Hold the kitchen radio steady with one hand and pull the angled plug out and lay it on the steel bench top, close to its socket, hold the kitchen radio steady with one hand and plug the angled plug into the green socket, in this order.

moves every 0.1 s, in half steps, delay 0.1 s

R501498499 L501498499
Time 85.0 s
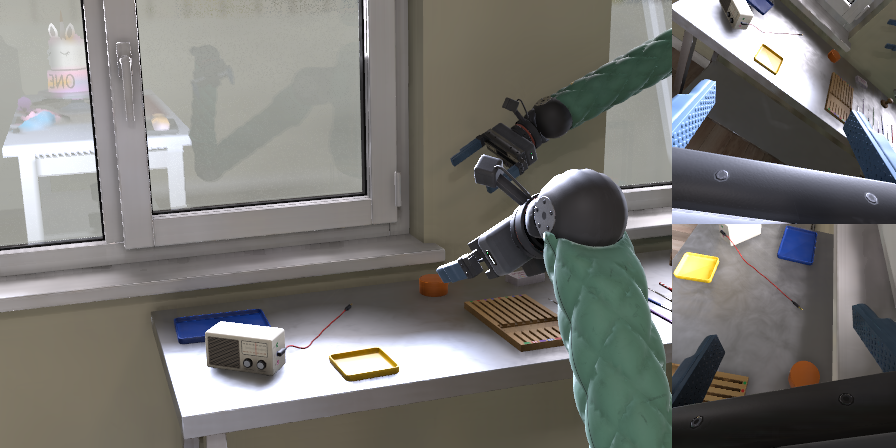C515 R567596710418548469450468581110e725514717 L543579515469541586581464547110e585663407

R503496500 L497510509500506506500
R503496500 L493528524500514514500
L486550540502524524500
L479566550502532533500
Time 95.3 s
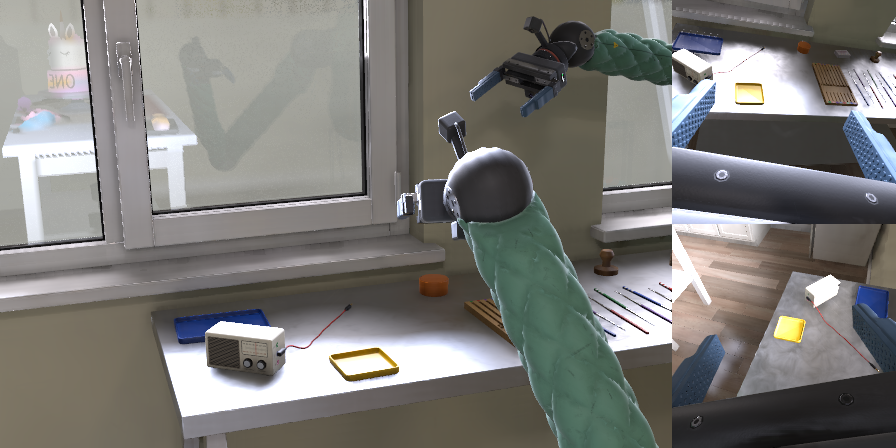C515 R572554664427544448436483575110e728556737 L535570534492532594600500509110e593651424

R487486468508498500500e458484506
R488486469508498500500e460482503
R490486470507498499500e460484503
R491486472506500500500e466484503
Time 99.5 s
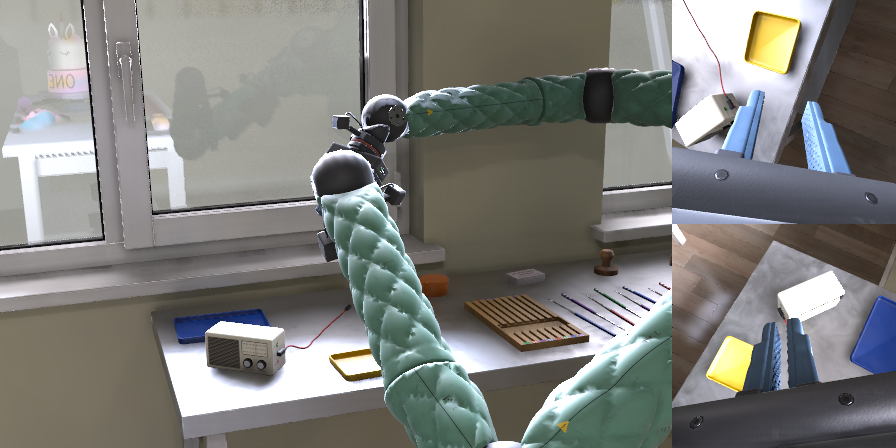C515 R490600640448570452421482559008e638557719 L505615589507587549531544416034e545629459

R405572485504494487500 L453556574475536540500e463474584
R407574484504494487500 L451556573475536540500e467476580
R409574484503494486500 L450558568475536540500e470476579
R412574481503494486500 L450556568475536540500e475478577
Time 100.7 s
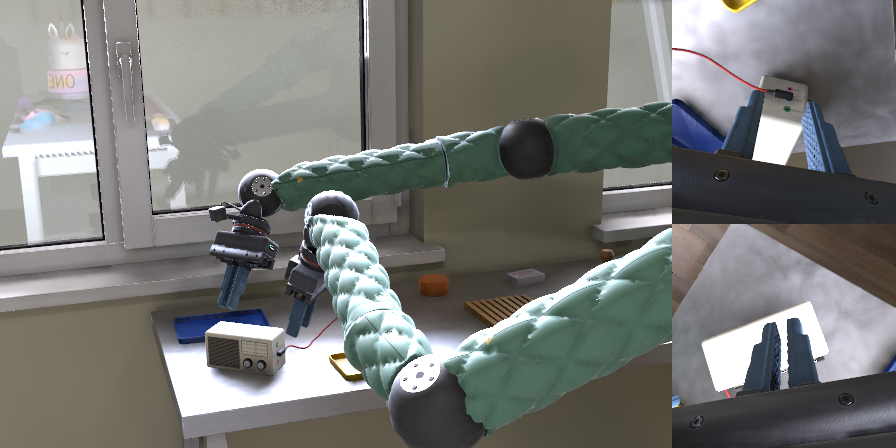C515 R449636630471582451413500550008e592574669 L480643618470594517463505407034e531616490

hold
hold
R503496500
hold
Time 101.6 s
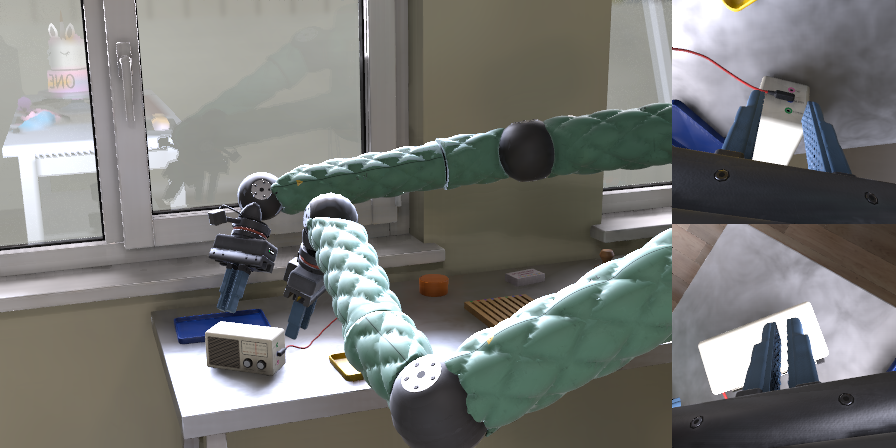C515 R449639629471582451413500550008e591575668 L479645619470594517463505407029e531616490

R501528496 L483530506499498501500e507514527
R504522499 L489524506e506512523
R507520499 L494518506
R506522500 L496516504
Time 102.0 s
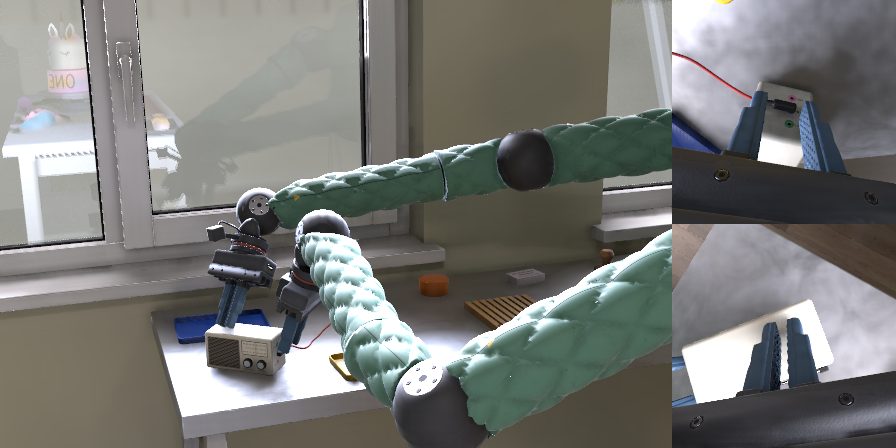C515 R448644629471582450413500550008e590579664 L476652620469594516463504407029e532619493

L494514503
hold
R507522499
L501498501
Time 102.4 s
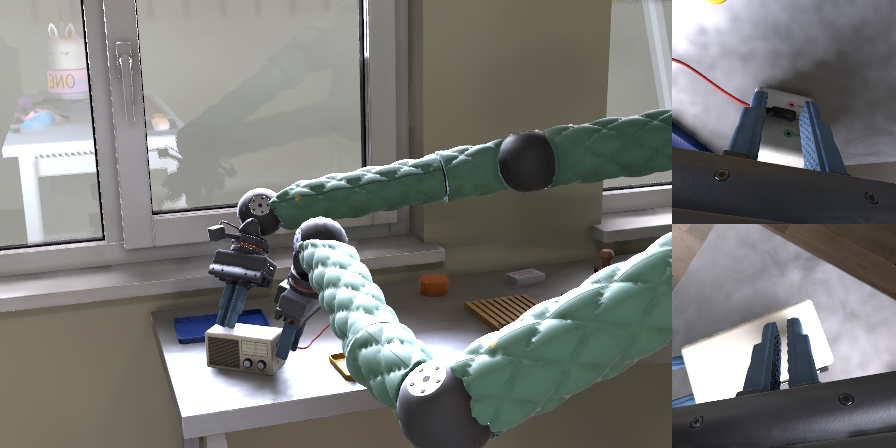C515 R448644629471581449413500550008e590579663 L475655621469594516463504407029e533619494

L501498501500500500494
hold
hold
L503496503500502500494
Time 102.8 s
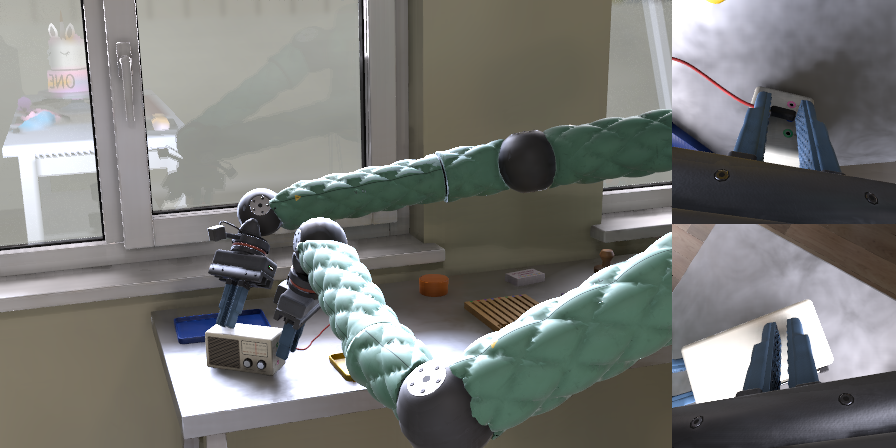C515 R448644629471581449413500550008e590579664 L475655621469594516463504407023e533620494

hold
L503498503500500500500
hold
L503498503500500500494
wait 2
L507498501500500500490
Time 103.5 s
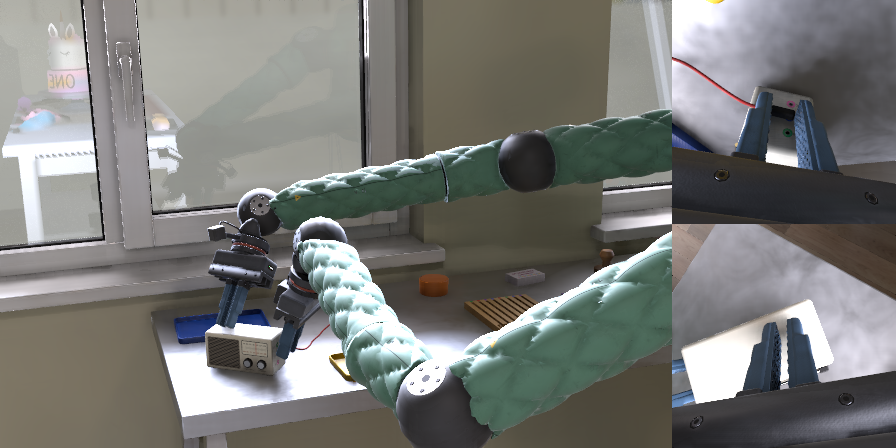C515 R448644629471581449413500550008e590579664 L475655621469594515463503407021e533619494

L511498500
L517496497
L523496494
L528498491
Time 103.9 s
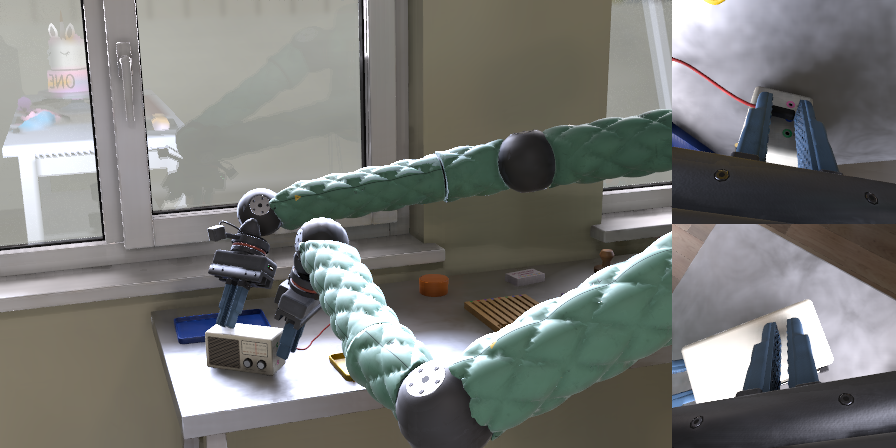C515 R448644629471581449413500550008e590579664 L475655620468594516463503407021e533619493

L530504490
L520520491
L508534494e513520501
L503530497e511520506
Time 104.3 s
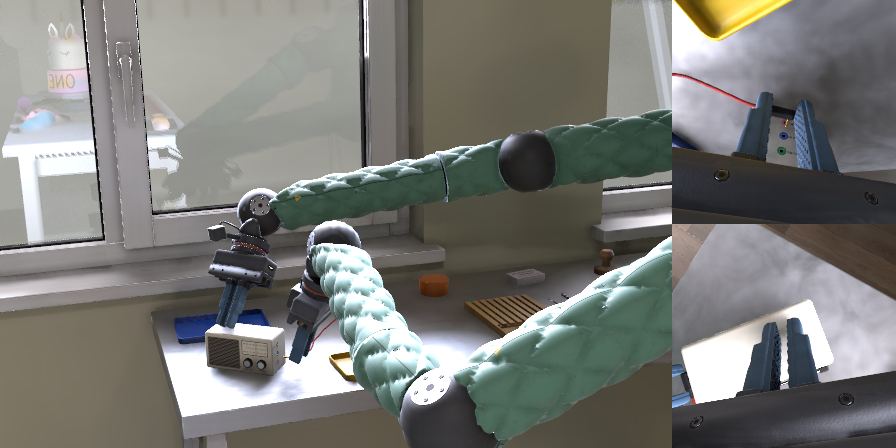C515 R448644629471581449413500550008e590579664 L481657618469594516463503407021e534621490

L501520499
L503510500
L503500500500500500510
L503496500500500500508
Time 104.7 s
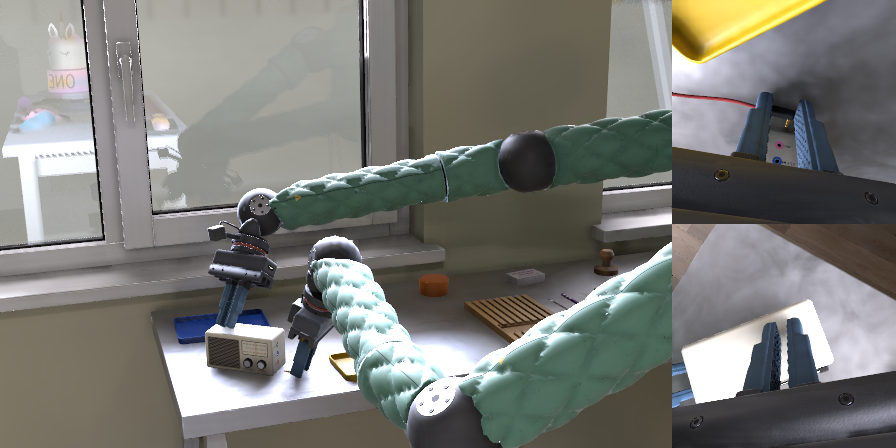C515 R448644629471581449413500550008e590579664 L481662618469594515463503407021e535624490

hold
L501498501
L501496501
L503490500500500500504
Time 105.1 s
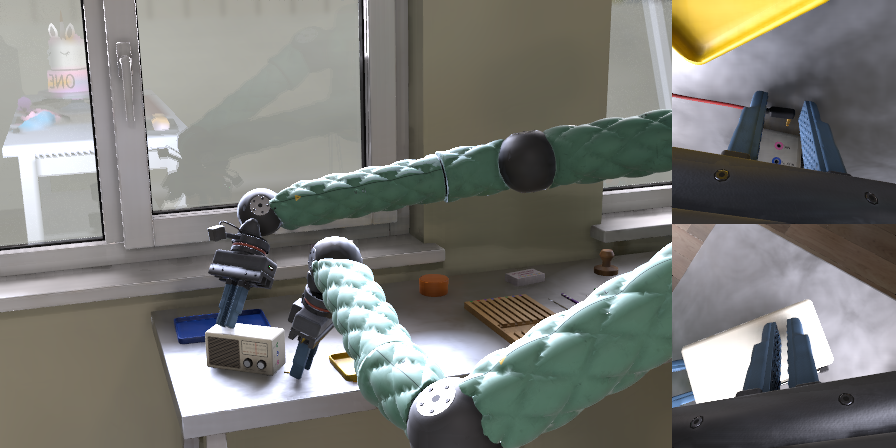C515 R448644629471581449413500550008e590579664 L481662618469594516463503407029e535624489

L504484499
L504480499
L506480500
L506482500
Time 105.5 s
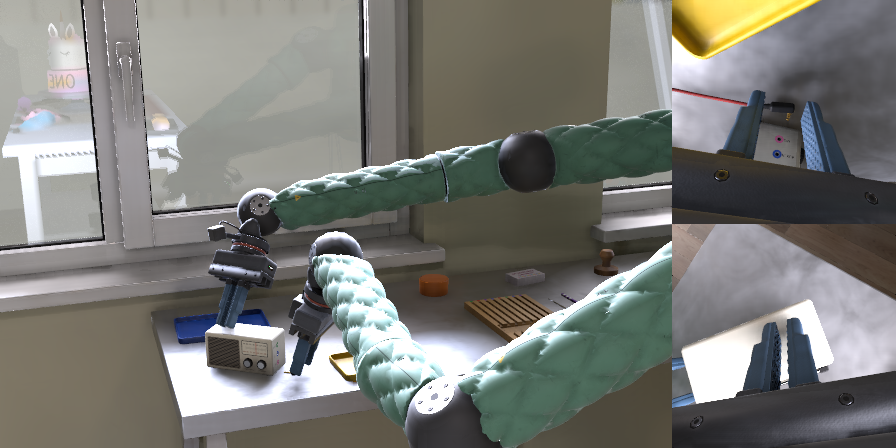C515 R448644629471581449413500550008e590579664 L481660617469594516463504407033e535623489

L506486500
hold
hold
hold
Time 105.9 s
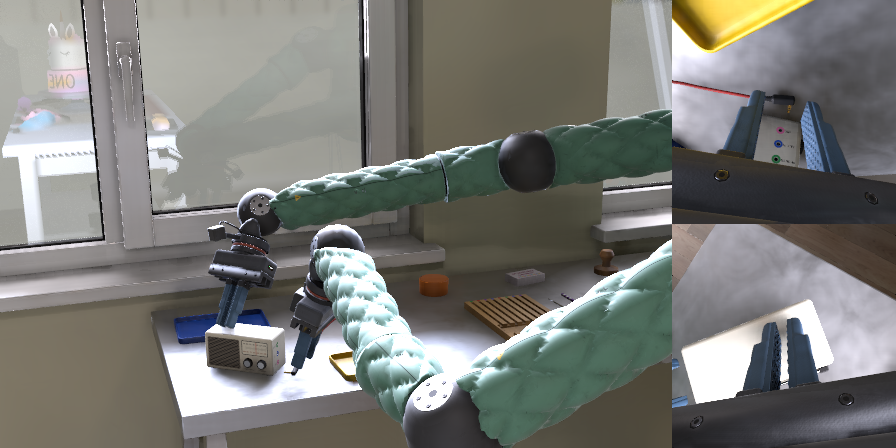C515 R448644629471581449413500550008e590579664 L482657617469594516463503407033e534622489

L499506504499490501496
L494516506496480501500
L494518506496482501500
L496514504499488501500
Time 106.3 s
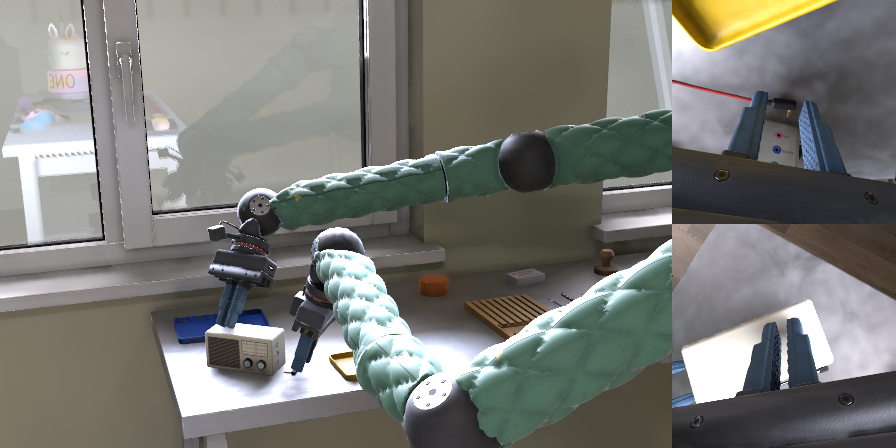C515 R448644629471581449413500550008e590579664 L481660618468594511472502404029e535623491

R507522499 L500512503500492500500
L501510501
hold
L501500501
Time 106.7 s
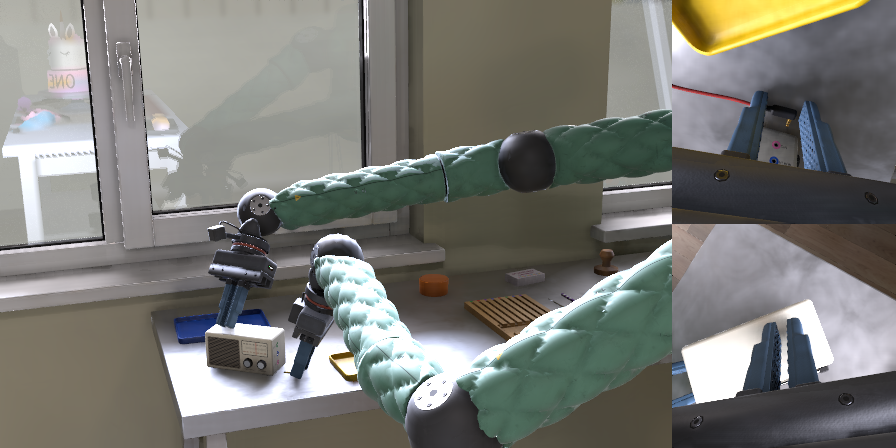C515 R448644629471581449413500550008e590579664 L480662618467594509477501403029e535624493

L501500501499500501494
hold
hold
L501500501500500500494
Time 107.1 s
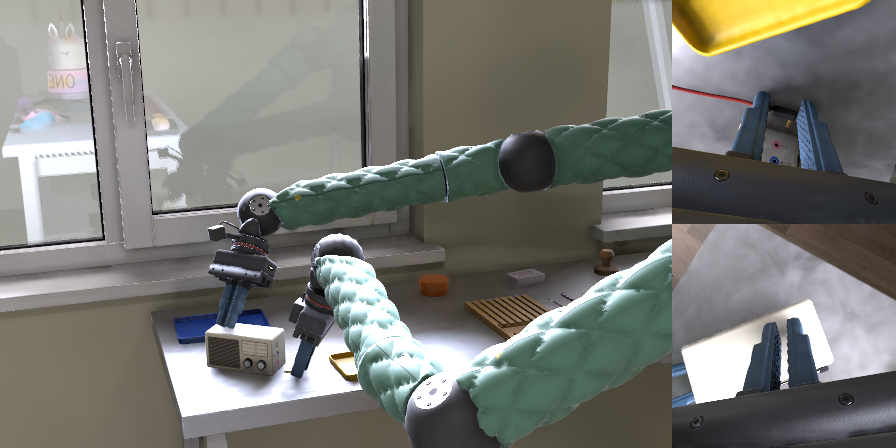C515 R448644629471581449413500550008e590579664 L480662618466594509477501403025e535624493

hold
L501502501500500500494
hold
L501500501500502500494
Le506508511
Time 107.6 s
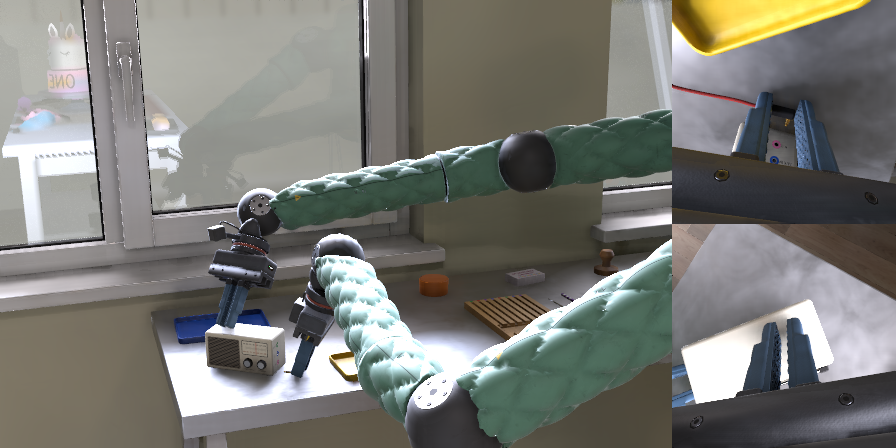C515 R448644629471581449413500550008e590580663 L480662618466594509477501403021e535624493

hold
hold
hold
L503484500
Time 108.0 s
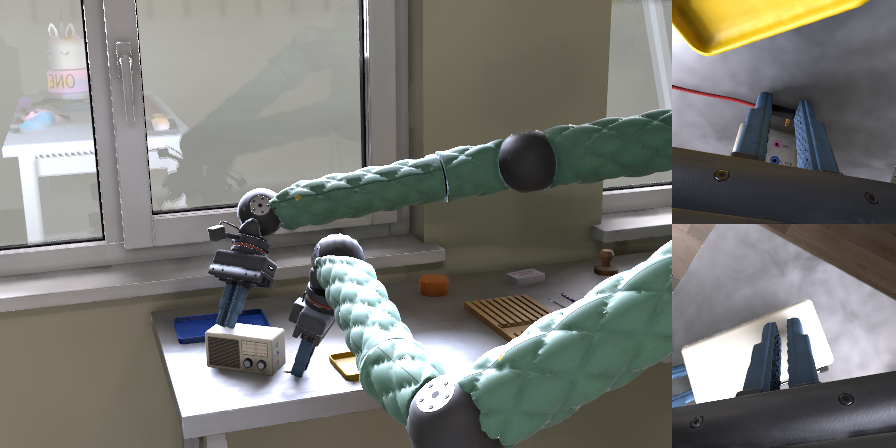C515 R448644629471581449413500550008e590579663 L480662618466594509476501403021e536624493

L500468500
L499456501501508499500
L501456501504516499500
L501460501506520497500
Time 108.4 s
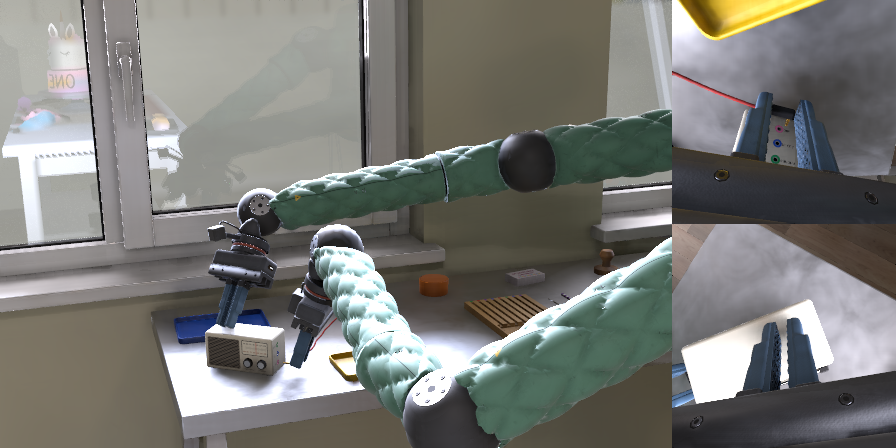C515 R448644629471581449413500550008e590579663 L480657618467594510473501404021e534622493

L500466503506518497500
L500480503503510500500
L501492501
hold
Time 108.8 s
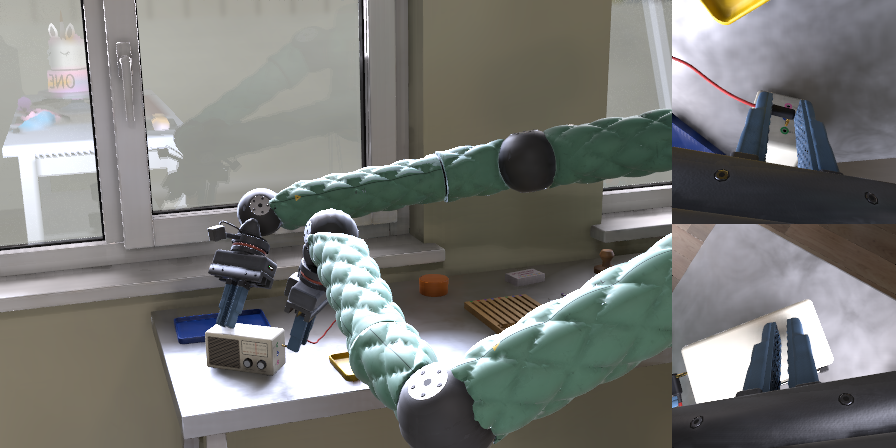C515 R448644629471581449413500550008e590579663 L480650619470594517462505408021e533619490

hold
L497498503501496501500
L493498504501494501500
L493498504
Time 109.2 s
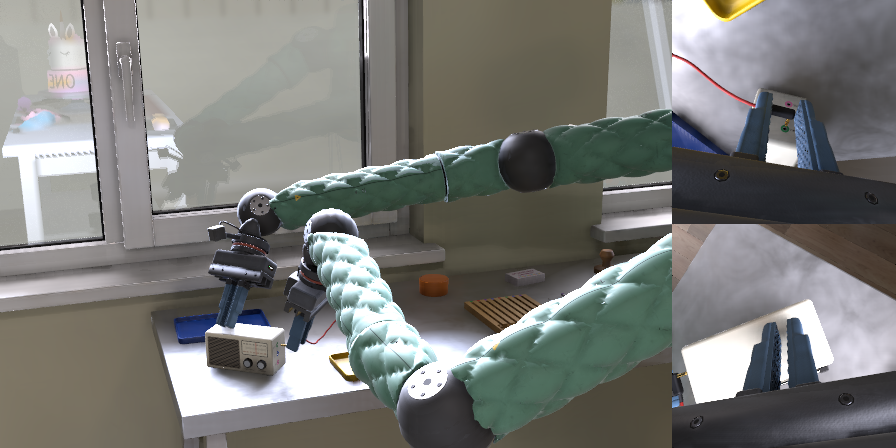C515 R448644629471581449413500550008e590579664 L479650619469593517464505407021e533619490

L496498504e503508517
L497498503
L496498501
hold
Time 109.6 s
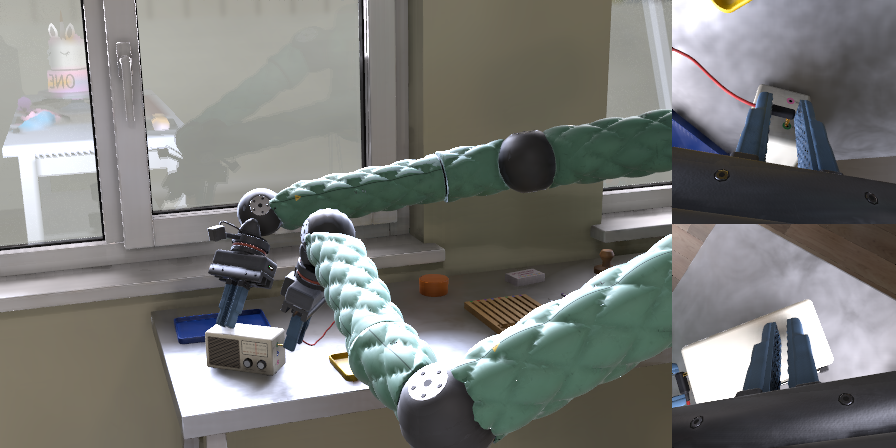C515 R448644629471581449413500550008e590579664 L478650620469593517464505407021e533620492

hold
hold
L497498503500500503490
L493498504
L493498504500500500500
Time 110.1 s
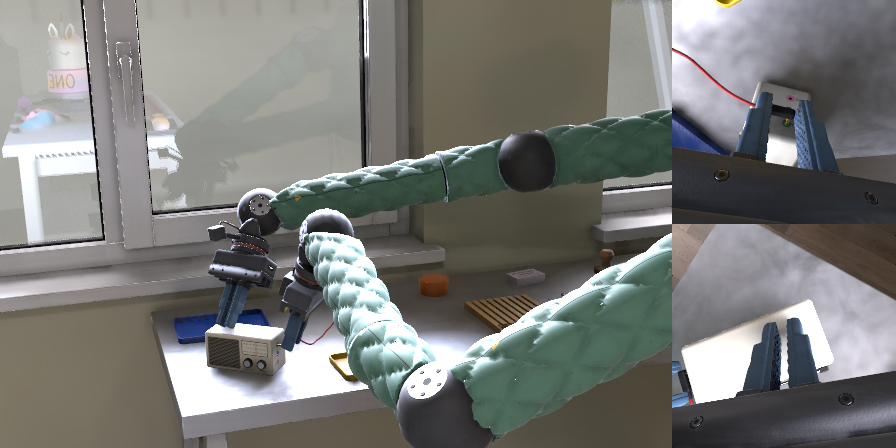C515 R448644629471581449413500550008e590579664 L477650620468593517465505407021e533619492

L492498506
L492498506
L489498506
L487498507
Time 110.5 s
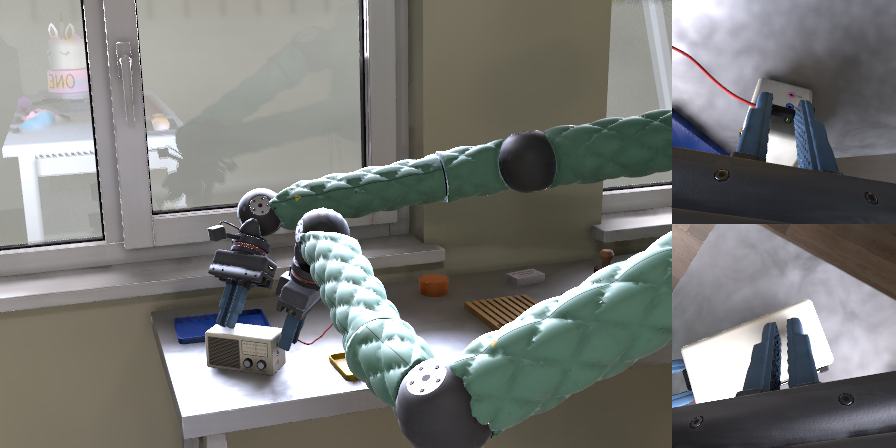C515 R448644629471581449413500550008e590579663 L476650620469594517465505407021e532619493

L486498506
L492498506
L493498504
hold
hold
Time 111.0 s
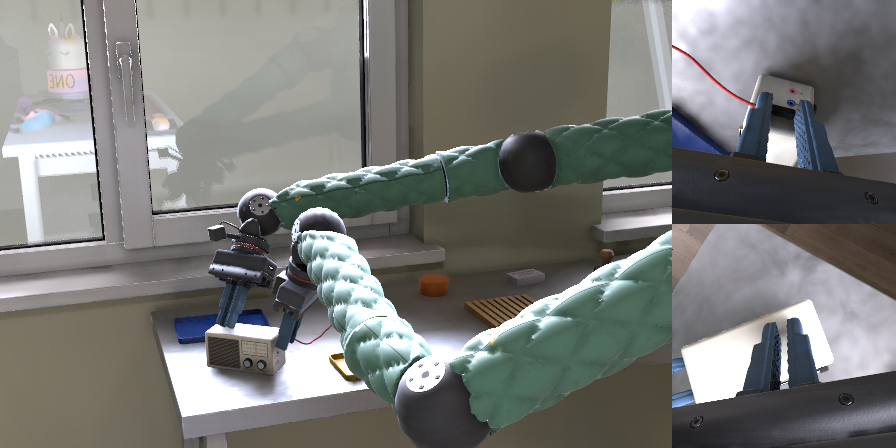C515 R448644629471581449413500550008e590580663 L474650621469594517464505407021e532618494

L499498501
L503496500
L506496500
hold
L504496501
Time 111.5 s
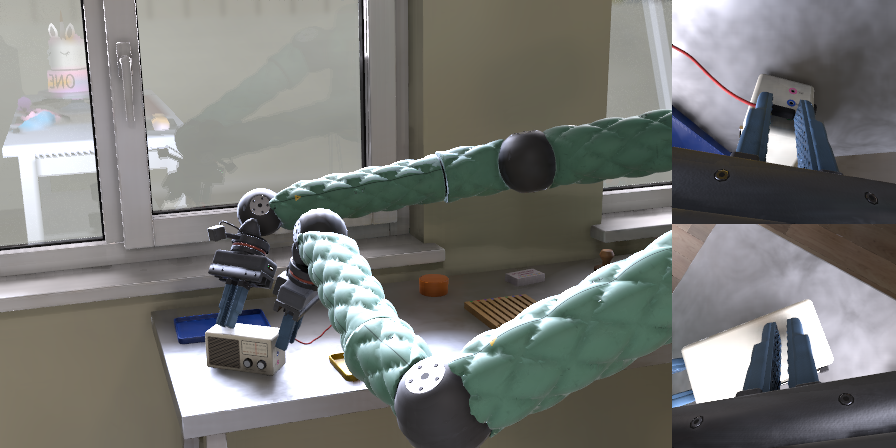C515 R448644629471581449413500550008e590579663 L474650621468593517464505407021e532618493

hold
L504496501500500500510
L504496501500500500508
R507520499 L503494500500500500514
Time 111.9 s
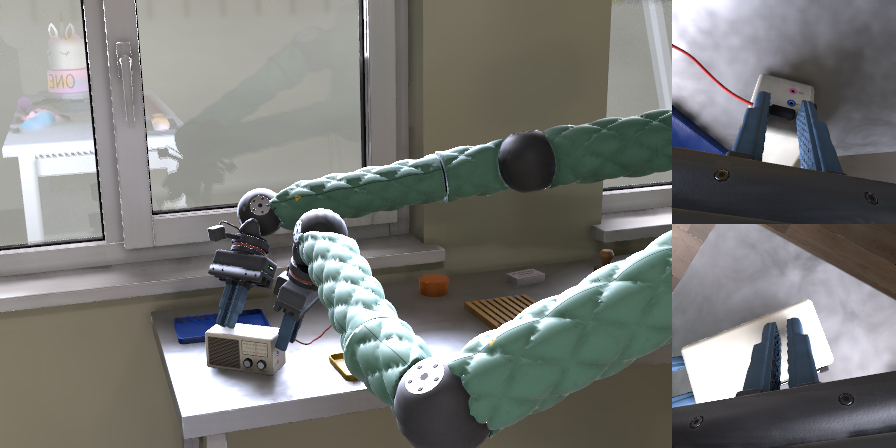C515 R448644629471581449413500550008e590579664 L475650621468593517464505407031e532618493

R507506499 L504484499
R507492501501500499505 L511472497500500500517
R511472508 L525460491501500507500
R519452521501500499516 L541450487504500513510e504504479
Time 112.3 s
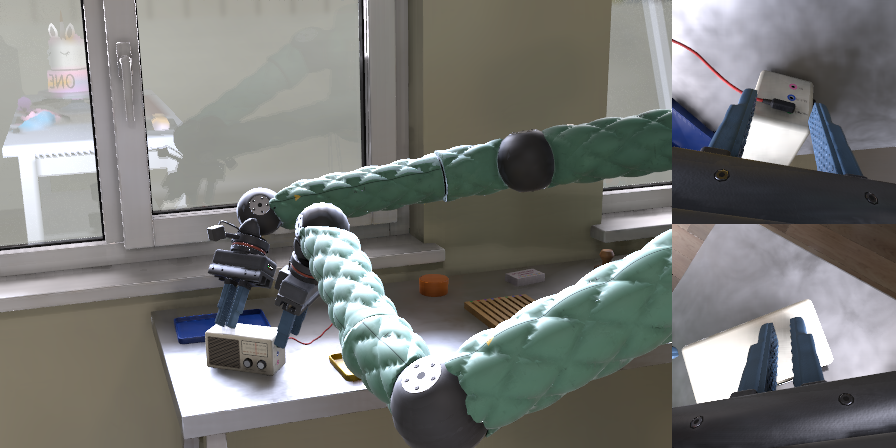C515 R448644629471582450413500550013e590579665 L476647620468593517464505407046e532617492

R527436535 L554442483507500518500e507506473
R533434544500500500507 L558440481507500521504e505504469
R526446539 L547454484506500517500
R517466528 L532470490503500511500
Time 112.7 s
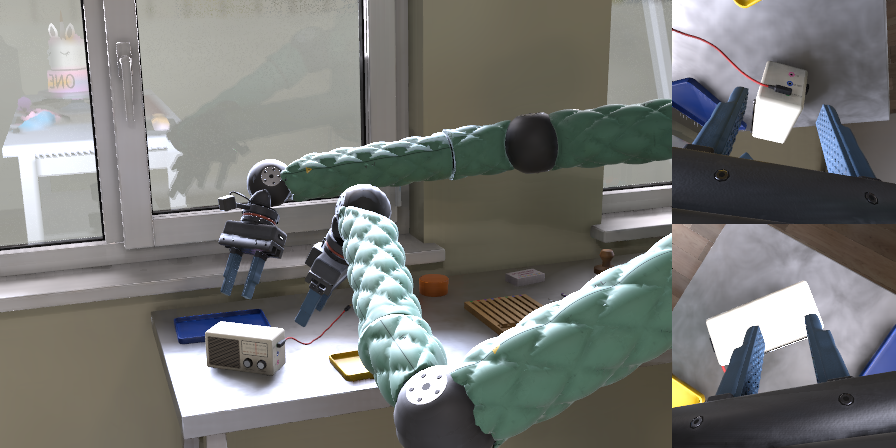C515 R453631637471582450413500550036e595573675 L487635616455586522464505407060e532617484

R509482514 L514486494503500506500
L506494500501500501500
hold
L504496501
